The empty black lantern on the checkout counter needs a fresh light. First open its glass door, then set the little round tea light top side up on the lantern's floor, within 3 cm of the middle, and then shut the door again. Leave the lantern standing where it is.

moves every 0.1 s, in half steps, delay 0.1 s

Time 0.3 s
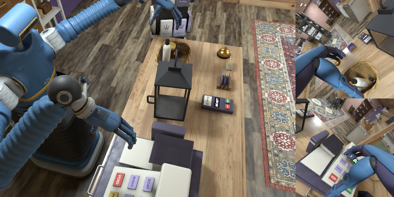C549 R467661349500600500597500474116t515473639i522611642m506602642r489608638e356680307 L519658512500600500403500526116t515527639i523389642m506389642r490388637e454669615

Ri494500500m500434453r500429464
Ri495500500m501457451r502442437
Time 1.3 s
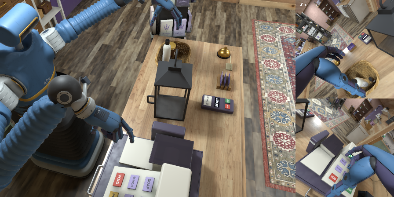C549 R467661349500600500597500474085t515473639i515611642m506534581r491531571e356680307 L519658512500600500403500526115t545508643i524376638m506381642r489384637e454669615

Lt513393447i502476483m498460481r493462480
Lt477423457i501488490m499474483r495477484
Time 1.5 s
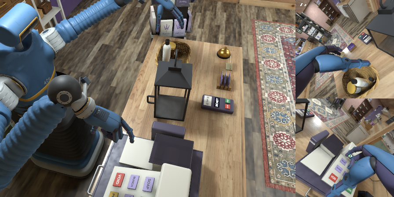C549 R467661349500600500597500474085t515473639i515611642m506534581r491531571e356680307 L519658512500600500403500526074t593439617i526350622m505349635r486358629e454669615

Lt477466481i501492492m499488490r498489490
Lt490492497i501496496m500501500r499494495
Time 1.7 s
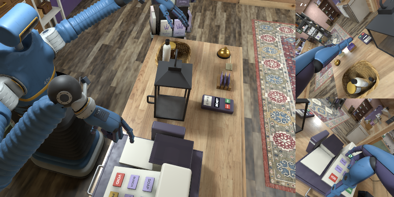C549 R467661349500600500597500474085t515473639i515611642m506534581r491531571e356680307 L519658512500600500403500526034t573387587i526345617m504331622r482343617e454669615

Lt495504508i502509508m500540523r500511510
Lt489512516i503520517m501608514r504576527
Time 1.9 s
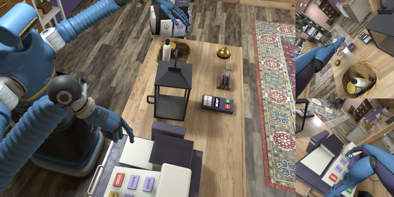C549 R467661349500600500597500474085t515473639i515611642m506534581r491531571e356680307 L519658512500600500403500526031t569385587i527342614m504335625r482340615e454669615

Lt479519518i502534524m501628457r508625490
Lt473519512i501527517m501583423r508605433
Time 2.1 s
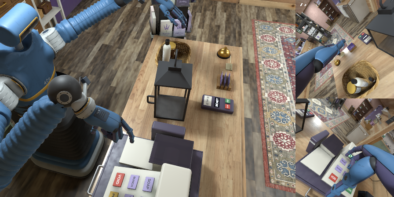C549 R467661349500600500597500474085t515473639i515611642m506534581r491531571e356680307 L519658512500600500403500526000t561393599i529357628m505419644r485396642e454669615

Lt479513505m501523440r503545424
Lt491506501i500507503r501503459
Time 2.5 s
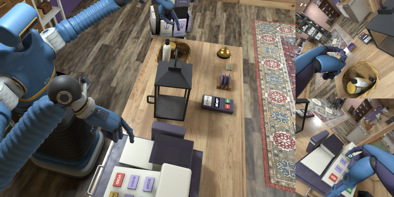C549 R467661349500600500597500474085t515473639i515611642m506534581r491531571e356680307 L519658512500600500403500526000t537409607i530381641m506470569r491472563e454669615

R500502512502502498500t500504501i500496500 Lr500500499
R500510526508508494500t500507502i500493500
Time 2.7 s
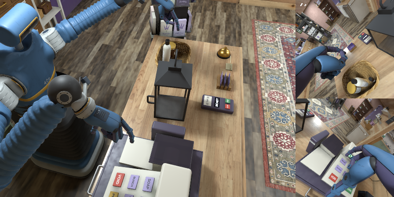C549 R467661350500600500597500474084t515473639i515611642m506534581r491531571e356680307 L519658512500600500403500526000t535410607i530382642m506469568r491471562e454669615

R503520542514512490500t500509502i500490500
R507530556518518486500t500510502i500490500
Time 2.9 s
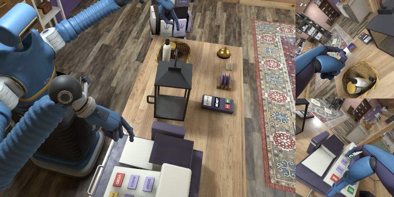C549 R467664354504600506595498469074t515480640i515603642m506534581r491531571e355682307 L519658512500600500403500526000t534410607i530382642m506469568r491472561e454669615

R509538568522522484500t500509503i500490500
R507540574526522484500t500510501i500490500
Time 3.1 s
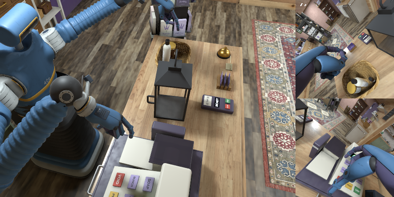C549 R469667360509599511593495464067t515484641i515598642m506534581r491531571e355684306 L519658512500600500403500526000t534410607i530382642m506469568r491472561e454669615

R507542576526522482500t500511500i500490500
R509542576526524482500t500510498i500490500
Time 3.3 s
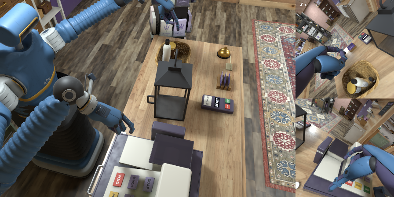C549 R470672368516597519589494456055t515493644i515591642m506534581r491531571e355688306 L519658512500600500403500526000t534410607i530382642m506469568r491472561e454669615

R507544576526524482500i500490500
R507544576526522482500i500495500e508524500
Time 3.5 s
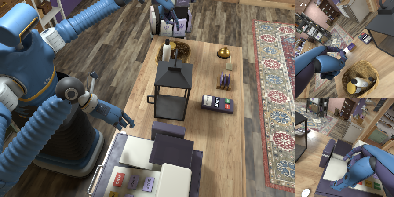C549 R472676377525593526584492447049t515495645i515584642m506534581r491531571e356690306 L519658512500600500403500526000t534410607i530382642m506469568r491472561e454669615

R507544576526522482500t500505499i500495500
R507542578526524482500t500504501i500496500
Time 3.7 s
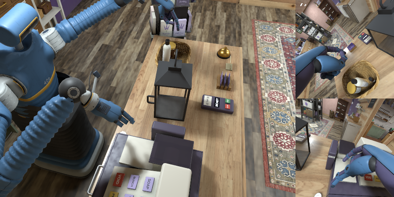C549 R473682385534589532579492439043t515500643i515581642m506534581r491531571e357693306 L519658512500600500403500526000t534410607i530382642m506469568r491472561e454670615

R509544578526524484500t500505501
R509546578526522484500t500503501i500498500
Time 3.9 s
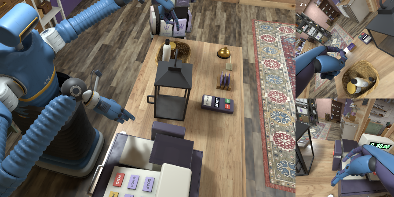C549 R475686393543583537573493432040t515502643i515578642m506534581r491531571e360695307 L519658512500600500403500526000t534410607i530382642m506469568r491472561e454670615

R511548580526522482500t500509501i501491498m500500497r500501497
R513548582526524482500t499501500i500501500m501500500r500500499
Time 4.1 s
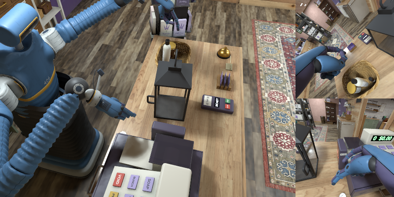C549 R476691402551576540566496425036t516504644i515576642m506534580r491531571e365699308 L519658512500600500403500526000t534410607i530382642m506469568r491472561e454670615

R521548580522522484500t499502500i500499500m501500500e571532531
R531546575520518486500t499498499i499505501m500499501r500500502
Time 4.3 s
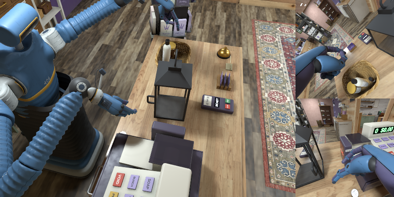C549 R479696411559569542559499419033t516506644i515574642m507535580r492532569e372702311 L519658512500600500403500526000t534410607i530382642m506469568r491472561e454670615

R541542569516514490500i500502500r500500501
R547536559510510492500
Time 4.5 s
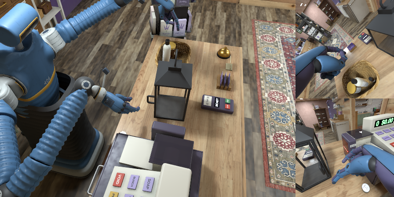C549 R485702420566562543553502415035t516505644i515576642m506535580r491532571e380706315 L519658512500600500403500526000t534410607i530382642m506469568r491472561e454670615

R545530545506506494500
R539522533
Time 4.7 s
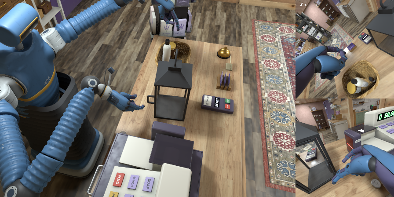C549 R490706425568559543551503414036t515505644i515577642m506535580r491532571e386709320 L520658512500600500403500526000t534410607i530382642m506469568r491472561e454670615

R526512520502502498500
R510502508
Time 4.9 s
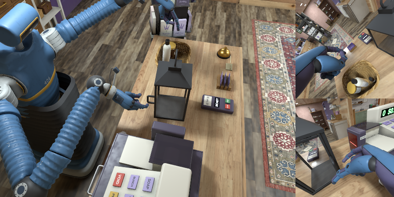C549 R493707428568559543551503414036t515505644i515577642m506535580r491531571e390710322 L520658512500600500403500526000t534410607i530382642m506469568r491472561e454670615

hold
hold
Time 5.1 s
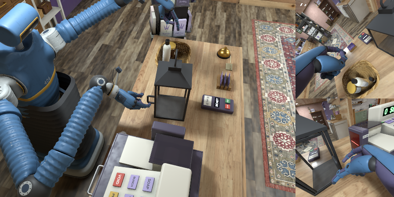C549 R494708428569559543550503414036t515505644i515577642m506535580r491531571e390710322 L519658512500600500403500526000t534410607i530382642m506469568r491472561e454670615

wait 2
R496496498
R496494498
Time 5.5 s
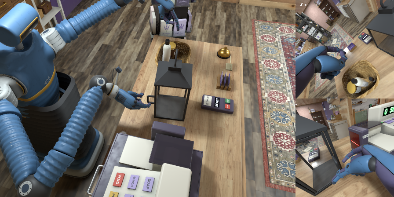C549 R494708428569559543550503414036t515505644i515577642m506535580r491531571e390710322 L519658512500600500403500526000t534410607i530382642m506469568r491472561e454670615

R496494498
L496496500
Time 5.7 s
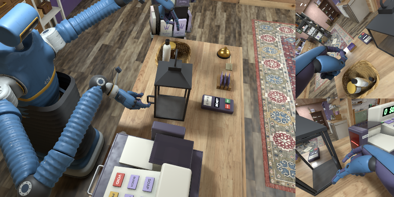C549 R493707428569559543550503414036t515505644i515577642m506535580r491531571e390710322 L519658512500600500403500526000t534410607i530382642m506469568r491472561e454670615

hold
hold
R504500512
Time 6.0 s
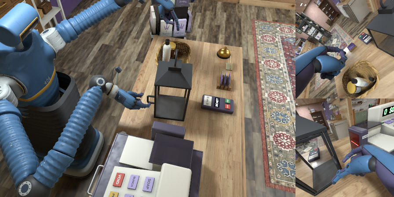C549 R494707428569559542550503414036t515505644i515577642m506535580r491531571e390710322 L519658512500600500403500526000t534410607i530382642m506469568r491472561e454670615

R510502528
R511502536500498502500
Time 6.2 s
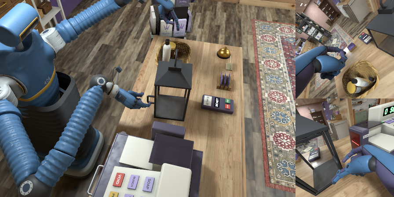C549 R495708431569559543550503414036t515505644i515577642m506535580r491531571e393710324 L519658512500600500403500526000t534410607i530382642m506469568r491472561e454670615

R507498536
R497496530500500500500
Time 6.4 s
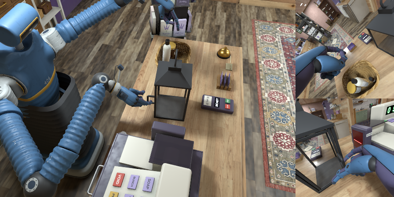C549 R496708436568559543551504414036t515505644i515577642m506535580r491531571e396710326 L519658512500600500403500526000t534410607i530382642m506469568r491472561e454670615

R486496526
R472496520500502498500
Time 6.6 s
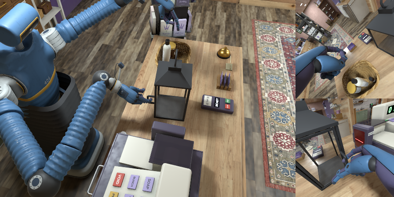C549 R495708437568559543551504414036t515505644i515577642m506535580r491531571e398710328 L519658513500600500403500526000t534410607i530382642m506469568r491472561e454670615

R460496519500504500500
R450496525500504500500
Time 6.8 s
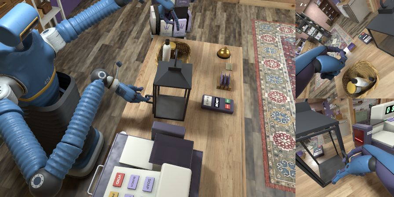C549 R491708440569559542550504413036t515505644i515577642m506535580r491531571e399710329 L519658513500600500403500526000t534410607i530382642m506469568r491472561e454670615

R447496535500504500500
R447498541500506500500e526478524
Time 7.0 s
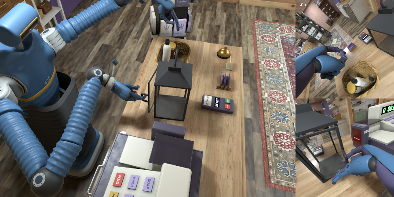C549 R484708444570559541548504412036t515505644i515577642m506535580r491531571e401709331 L519658513500600500403500526000t534410607i530382642m506469568r491472561e454670615

R451498545500506500500e526448524
R457496543500504500500e522434524
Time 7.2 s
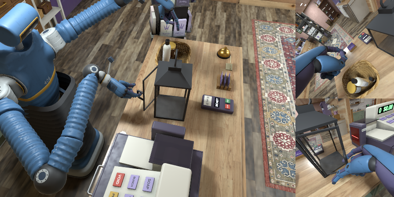C549 R479708449571558539546503411036t515505644i515577642m506535580r491531571e404703333 L519658513500600500403500526000t534410607i530382642m506469568r491472561e454670615

R461496531e512444516
R462496501e488468490
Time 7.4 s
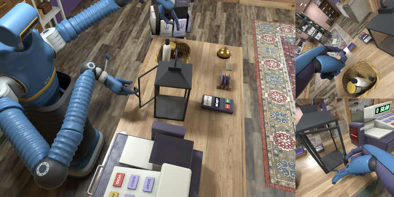C549 R476708452571558539545503411036t515505644i515577642m506535580r491531571e406697335 L519658513500600500403500526000t534410607i530382642m506469568r491472561e454670615

R465498469500496502500
R483498444500492502500
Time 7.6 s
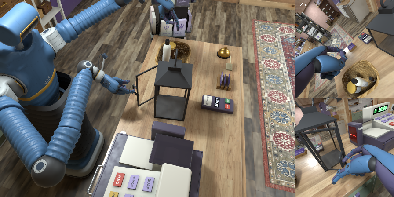C549 R472708448570559540547504412036t515505644i515577642m506535580r491531571e402695332 L519658513500600500403500526000t534410607i530382642m506469568r491472561e454669615

R507496430500492500500 L496496496
R529498425500494500500 L498496498
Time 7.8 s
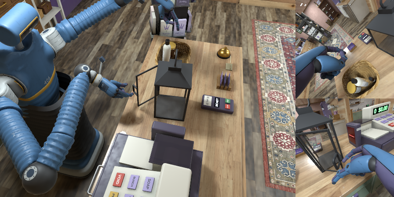C549 R473708442569559541549504413036t515505644i515577642m506535580r491531571e394697325 L519658512500600500403500526000t534410607i530382642m506469568r491472561e454669615

R541498427500494500500
R547498429500494500500
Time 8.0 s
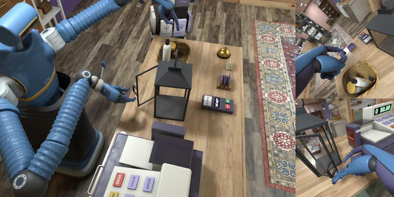C549 R478708434568559543551504414036t515505644i515577642m506535580r491531571e387699320 L519658512500600500403500526000t534410607i530382642m506469568r491472561e454669615

R549496435500494500500
R551496467 L496496500
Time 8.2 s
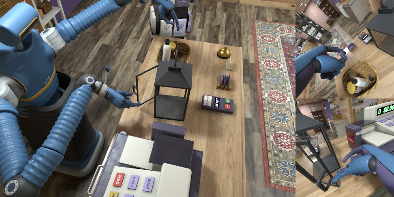C549 R484708427567559544553504415036t515505644i515577642m506535580r491531571e382700317 L519658512500600500403500526000t534410607i530382642m506469568r491472561e454669615

R550498505500498498500
R531498533e540500525
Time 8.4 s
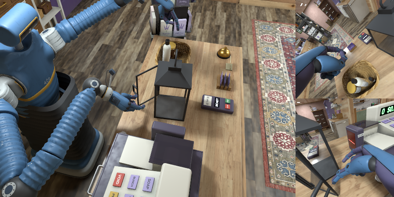C549 R489709427567559545554504416036t516505644i515577642m506535580r491531571e384701318 L519658512500600500403500526000t534410607i530382642m506469568r491472561e454669615

R505496544e540494527
R481494550
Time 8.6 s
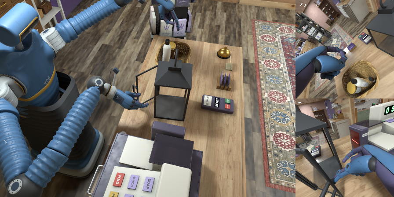C549 R490708432567559545554503416035t516506644i515577642m506535580r491531571e388700321 L520658512500600500403500526000t534410607i530382642m506469568r491472561e454669615

R469498555
R469496559 L496494498
